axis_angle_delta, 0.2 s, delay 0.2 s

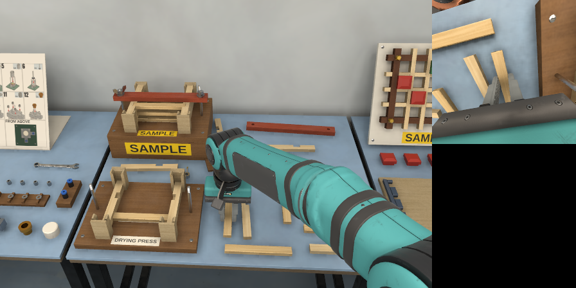R 479 146 15, 0 0 -100, 14 99 0, 19. Camera -200 213 802, 78 -5 -63, -8 -100 -2

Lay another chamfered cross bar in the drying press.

position: 0.1 0.2 3.1; rotation: -0.01 0.03 1.00 3.0; gripper: 1.1
